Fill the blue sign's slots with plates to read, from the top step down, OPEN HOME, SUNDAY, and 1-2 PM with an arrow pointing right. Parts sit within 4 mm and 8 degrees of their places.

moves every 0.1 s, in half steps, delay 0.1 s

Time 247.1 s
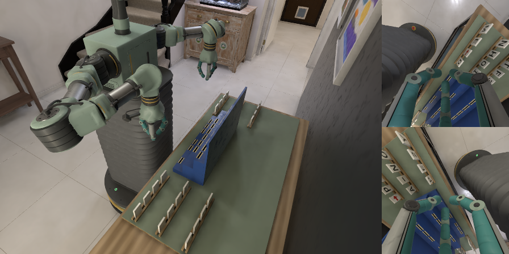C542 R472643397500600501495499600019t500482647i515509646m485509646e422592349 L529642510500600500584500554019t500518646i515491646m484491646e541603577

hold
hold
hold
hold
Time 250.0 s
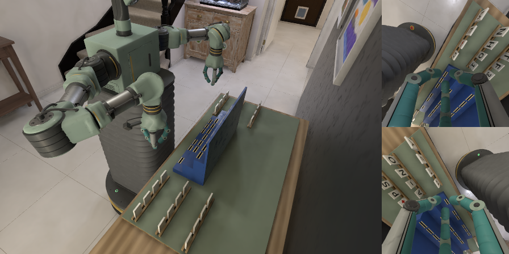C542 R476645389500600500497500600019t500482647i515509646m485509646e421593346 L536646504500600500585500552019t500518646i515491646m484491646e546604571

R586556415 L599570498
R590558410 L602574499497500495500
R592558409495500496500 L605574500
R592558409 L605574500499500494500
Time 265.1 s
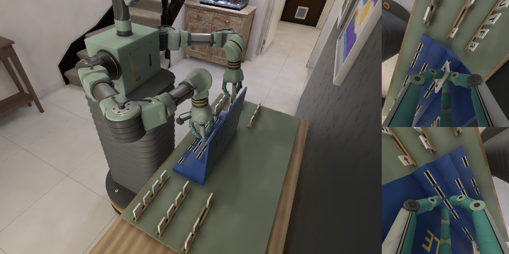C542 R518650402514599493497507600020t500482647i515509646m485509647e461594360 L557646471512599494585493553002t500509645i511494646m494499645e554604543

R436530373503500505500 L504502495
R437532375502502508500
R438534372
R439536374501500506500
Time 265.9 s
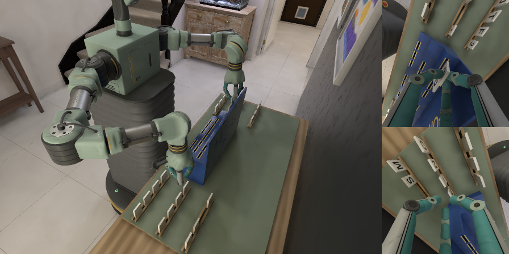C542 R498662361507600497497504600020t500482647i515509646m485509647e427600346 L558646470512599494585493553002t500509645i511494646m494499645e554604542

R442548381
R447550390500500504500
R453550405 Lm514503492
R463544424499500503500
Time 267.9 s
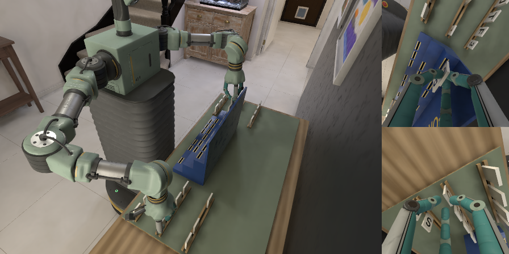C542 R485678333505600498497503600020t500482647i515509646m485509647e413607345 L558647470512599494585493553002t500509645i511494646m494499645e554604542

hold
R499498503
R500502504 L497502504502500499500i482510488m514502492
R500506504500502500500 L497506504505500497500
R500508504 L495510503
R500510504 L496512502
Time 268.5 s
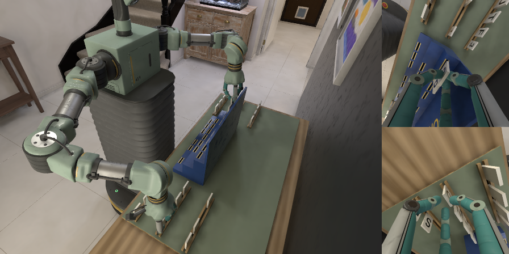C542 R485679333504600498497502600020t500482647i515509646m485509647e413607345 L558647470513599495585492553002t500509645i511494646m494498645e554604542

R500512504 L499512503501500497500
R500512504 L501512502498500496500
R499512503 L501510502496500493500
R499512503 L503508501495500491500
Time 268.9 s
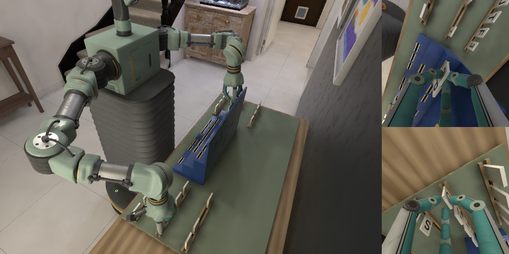C542 R485682333505600498498502600020t500482647i515509646m485509647e414608345 L558650470514599496585490552002t500509645i511494646m494498645e554605541

R499512503 L504506500493500488500
L506506499493500488500
L506506499493500488500
Li484509490m514507490
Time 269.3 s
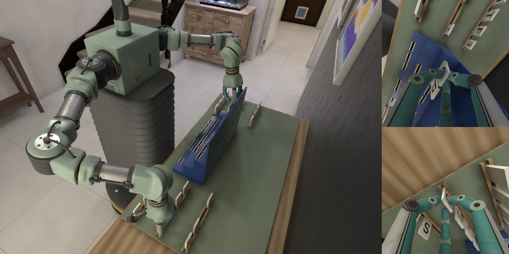C542 R485684333505600498498502600020t500482647i515509646m485509647e414609345 L559651469520598493584487553002t500509645i511494646m494498645e554607542

hold
hold
hold
Rt500505500i496497500m504497500 Lt500493496i485508492m512505492
Lt500499499i493503496m504500497
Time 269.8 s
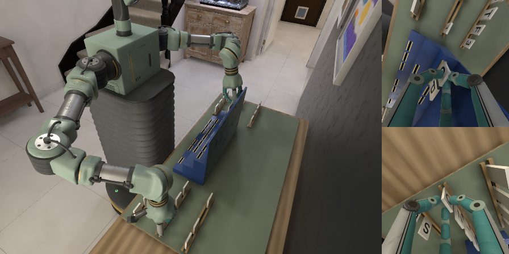C542 R485684333505600498498502600020t500482647i515509646m485509647e414609345 L559652469523597491584485553002t500509645i511494646m494499645e554608543

Rt500505500m505497500 Lt500506501i501498500m494494501
Rt500505500i496497500m505497500 Lt500508502i504497501m491492502
Rt500505500i498499500m505497500 Lt500508502i504496501m490491502
Rt500501500i500500499m505497500 Lt500505501i504497501
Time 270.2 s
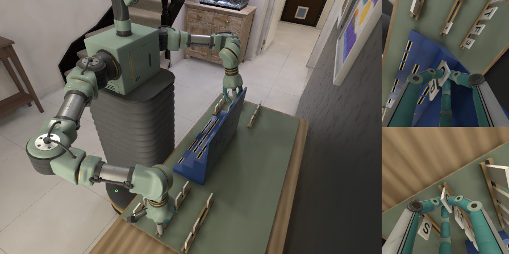C542 R485684333505600498498502600010t500488647i512507647m489506647e414609345 L560652469523597491584485553011t500514646i513493646m490496646e554608543

Rt500499499i500500499m506497499 Lt500501500i502499500m497498500
Rt500504498i494497497m505498497 Lm500501500
Rt500509496i488493494m510495493 Lm501501500
Rt500514494i482490491m514493490
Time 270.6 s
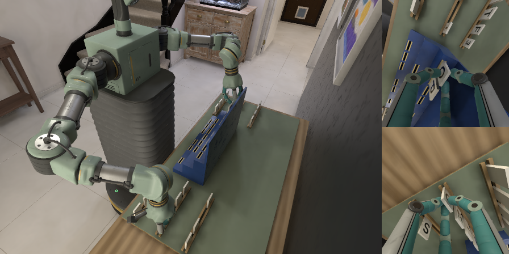C542 R485684333505600498498502600006t500489646i513507647m493503647e414609345 L560652469523597491584485553021t500518647i516491647m483490647e554608543

R499490503t500513493i482490489m516492489 L497492504
R499478503 L497478504
R500456504t500511494 L495464512
R500434509m515493490 L492454523
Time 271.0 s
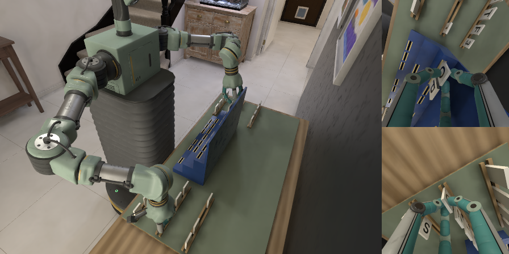C542 R485683333504600498498502600002t500492646i511507646m494502646e414609345 L560651469523597491584485553020t500518647i516491646m484491647e554607543

R501412522499500498500 L487460548499500503500
R502392542 L485480574501500506500
R509388568499500498500 L485506599502500508500
R517394591499500498500e519456501 L488530616503500510500
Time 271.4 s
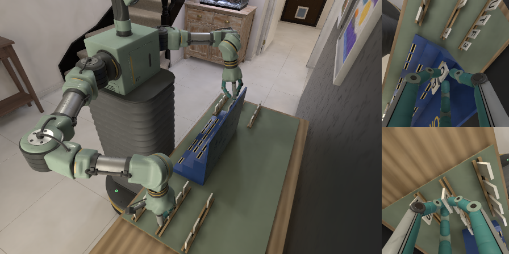C542 R485671336505600497498503600002t500492646i511507646m494502646e412604345 L558645475522597491584486553020t500518647i516491646m484491647e553603548

R530412609498500496500 L493548622504500512500
R538430620498500496500 L500560621504500512500
R545444628498500496500 L505566618505500513500
R550456630498500496500 L507570614505500513500
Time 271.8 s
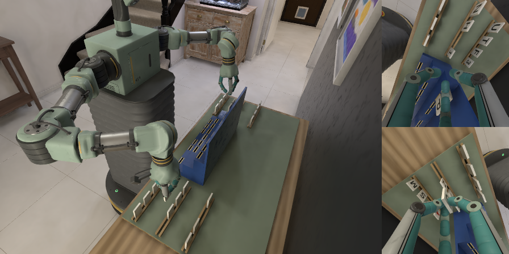C542 R489656351507600496498504600002t500492646i511507646m494502646e415598345 L557651493516598493584490553020t500518647i516491646m484491647e548608566

R554462632 L507572614505500513500
R557468631498500496500 L509574613506500511500
R562472630 L510572606505500509500
R563474629498500496500 L509566595504500507500
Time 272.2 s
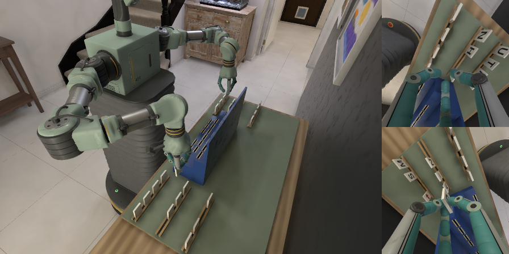C542 R498650372509599495498505600002t500492646i511507646m494502646e429595347 L558663512509599495585495552020t500518647i516491646m484491647e538612583

R567478628500498496500 L507558576503500505500
R570480626500498496500 L504550557502500504500
R573484617500500496500 L501540536
R573488609 L500528521
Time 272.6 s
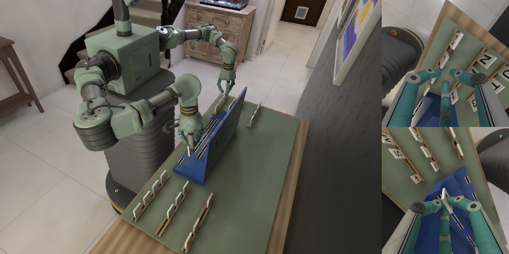C542 R509646393511599494498506600002t500492646i511507646m494502646e448593353 L559674525505600497585497552020t500518647i516491646m484491647e531613592

R567494591 L499518510
R560500568499500498500 L499508503
R546502543i483489490
R532504521
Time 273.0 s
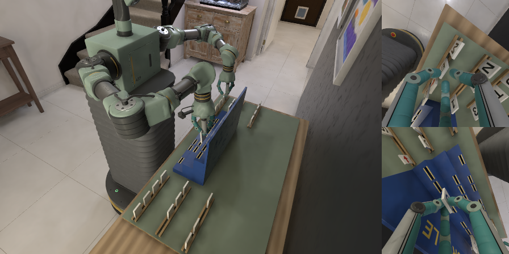C542 R521645409511599493498507600002t500492646i511507646m494502646e465592362 L560678528505600497585497552020t500518647i516491646m484491647e529614594

R520504507 L496498497
R511504499
hold
hold
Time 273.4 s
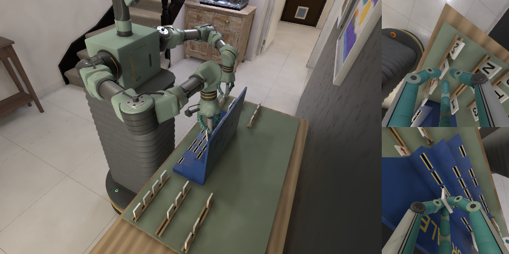C542 R526646411512599493498507600002t500492646i511507647m494502646e469593366 L560679528505600498585497552020t500518647i516491646m484491647e529614594

hold
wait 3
R496498497 L496496497
R495498496
hold
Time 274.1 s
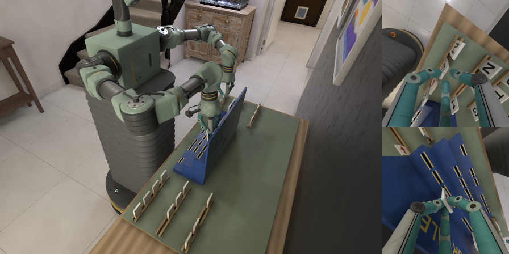C542 R526647411512599493498507600002t500492646i511507647m494502646e469593366 L560679528505600497585497552020t500518647i516491646m484491647e529614594

L496496497
hold
Ri483488489m515494490
hold
R496500500500498500500 L497498499
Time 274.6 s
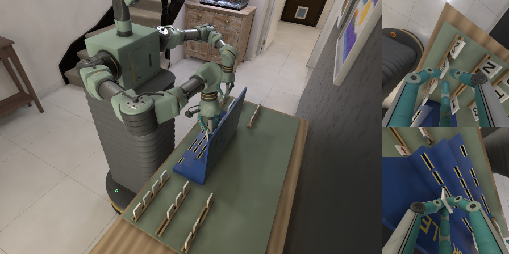C542 R526647411512599493498507600002t500492646i511507647m494502646e469593365 L560678528505600497585497552020t500518647i516491646m484491647e529614594

R496504500498496501500 L499502498
R496508500498494501500 L499508498
R498512501498494501500 L500512500
R498512501 L500512500
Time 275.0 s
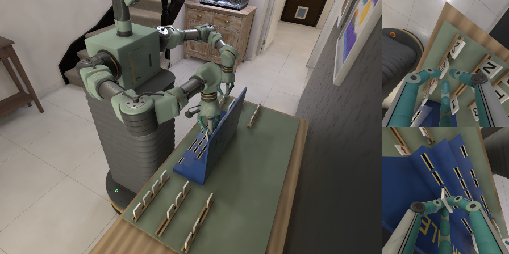C542 R526647411512599493496508600002t500492646i511506647m494502645e469593366 L560679527505600497585497552020t500518647i516491646m484491647e529614594

R500512500498498496500 L499512498
R499510498497500495500 L497512499
R501508497495500491500 L497514499501500502500
R503508496494500489500 L496514500
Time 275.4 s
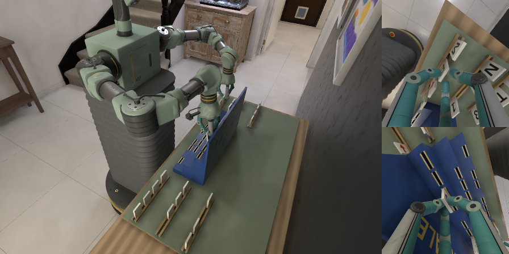C542 R526650411513599492495509599002t500492646i511506647m494502645e469595366 L560682527505600497585497552020t500518647i516491646m484491647e530615593

R504506495493500488500 L497510499
R504508495493500488500
R504504495m515494491
R501502497 L497498499
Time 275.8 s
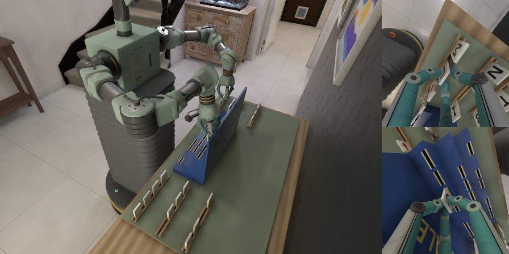C542 R527651411518598489495512599002t500492646i511506647m494502645e469596365 L560684527504600498585498552020t500518647i516491646m484491647e530616593

hold
hold
Rt500509495i487491492m512496493 Lt500496500i497502500m504502500
Rt500503499i495497498m504499498 Lt500495500i496502500m505503500
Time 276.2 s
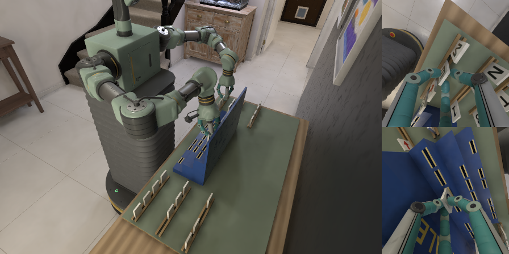C542 R528652410520597488495513599002t500492646i511506647m494502646e469596365 L560684527504600498585498552020t500518647i516491646m484491647e530616593

Rt500499500i501500500m499500500 Lt500495500i496502500
Rt500498500i502501500m498501500 Lt500495500i496502500m505503500
Rt500497500i502501500m497502500 Lt500495500i496502500m505503500
Rt500496500i503502500m497502500 Lt500495500i499500500m505503500
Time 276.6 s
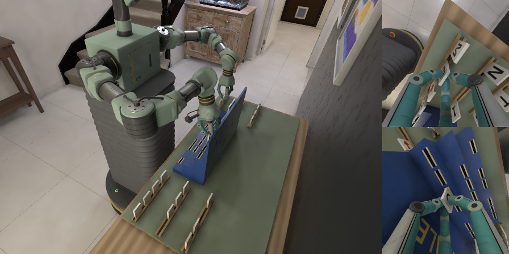C542 R528652410520597488496514599007t500490646i513508647m492503646e469596365 L560684527504600498585498552009t500512647i512493647m489494647e530616593

Rt500492500i505503500m492506500 Lt500500499i500500499m506503499
Rt500494500m494505500 Lt500497498i495503497m505502497
R497498499i500500499 Lt500493496i488507494m509504494
Ri498499500 Lt500487494i483510491m514507490
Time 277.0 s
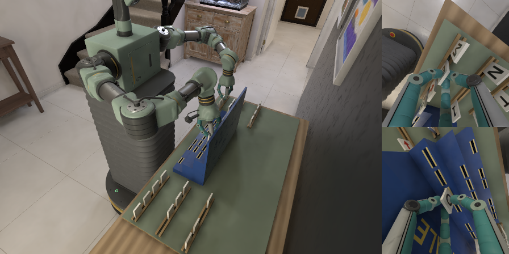C542 R528652410520597488496514599020t500483646i518510647m486507646e469596365 L560684527504600498585498552005t500510646i513493647m493497647e530616593

R497496499i498499500 L497494499t500487493i482510489m516508489
R495482498 L497484499
R493466495 L498470496t500489494
R480456484 L499450489499500498500
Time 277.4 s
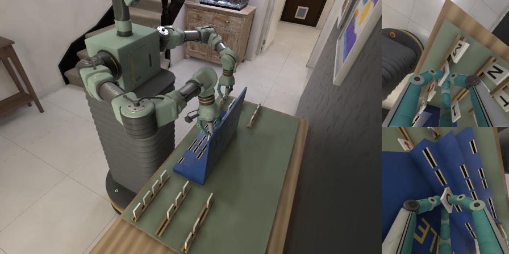C542 R528651410520597488495514599020t500482646i516509647m485508646e469596365 L560683527504600498585498552002t500508646i511493646m494498646e530616593

R465456469 L499436478m515507490
R443474442501502502500 L499428448499500498500
R427494417502502504500 L498428417499500498500e552490437
R419516396505502504500 L493432390498500496500
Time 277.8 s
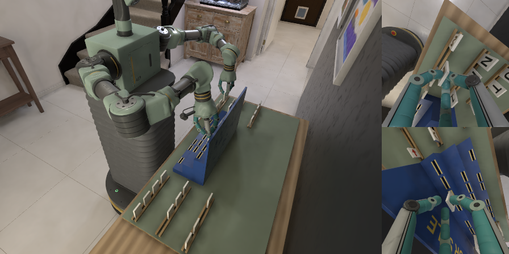C542 R522645405520597488496514599020t500482646i516509647m485508646e464592362 L560674523505600497585497552002t500508646i511493646m494498646e532614591

R419530385506500506500 L486436378498500496500
R426538381507500508500 L477440374497500495500
R434542379505500509500e393522458 L468442374
R446544375505502509500e402522467 L462442375497500495500
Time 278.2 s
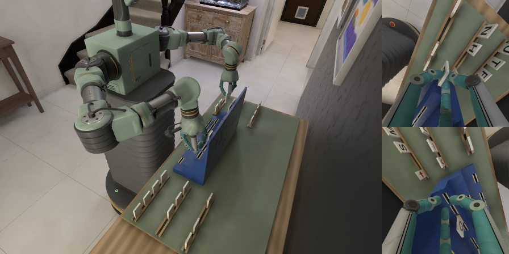C542 R510650386517598491496510599020t500482646i516509647m485508646e446595351 L558664503507600496585496552002t500508646i511493646m494498646e542613577

R455548372505502509500e417518477 L458442377497500495500
R469550367504502507500e434520483 L456444376497500495500
R479552366504502507500e456524490 L454446377
R492546363504502507500 L457444375498500496500i483512489m515506491
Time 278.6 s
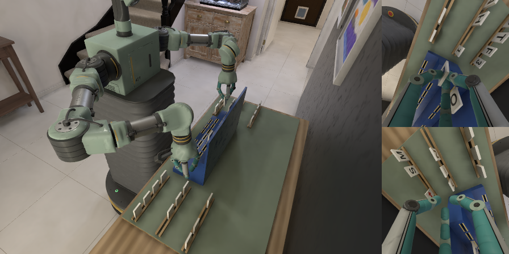C542 R503658365512599493496507600020t500482646i516509647m485508646e431598347 L552655483510599495585494552002t500508646i511493646m494498646e550611558

R499548364504502507500 L460448376495500496500
R508550364504502507500 L467458381
R514550367504502507500 L475464391496500497500
R519548376 L488476411
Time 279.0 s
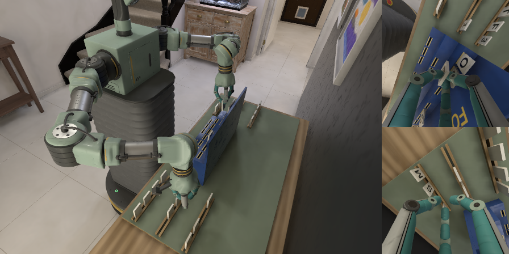C542 R504666343508600496497504600020t500482646i516509647m485508646e428602346 L546647463512599493585493553002t500508646i511493646m494498646e554605536

R521546388502500504500 L500486432
R518540411 L507496455
R514536433 L509500475499500498500
R507528458498500501500 L508502489
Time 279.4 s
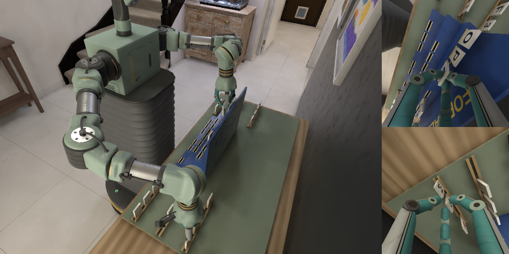C542 R507675325505600499497502600020t500482646i516509647m485508646e436605348 L546645451512599493585493553002t500508646i511493646m494498646e554603523

R504520478 L504502495
R500512491
R499506498 Lm515505491
hold
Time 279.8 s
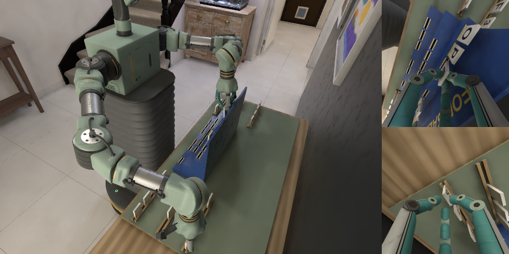C542 R508678320505600498497502600020t500482646i516509647m485508646e440608349 L547646450513599493585493553002t500508646i511493646m494498646e554603521

R499498503
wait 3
L500498504
R499496507 L501498506
hold
hold
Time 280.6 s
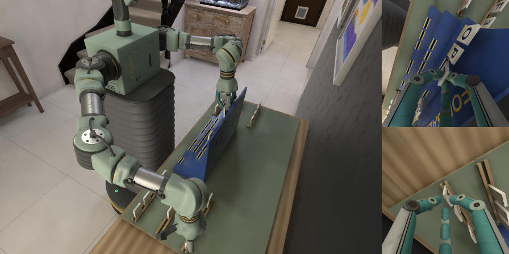C542 R508679320505600498497502600020t500482646i516509647m485508646e440608350 L547646450513599493585493553002t500508646i511493646m494498646e554603521

R500496504
Lm515504492
hold
hold
hold
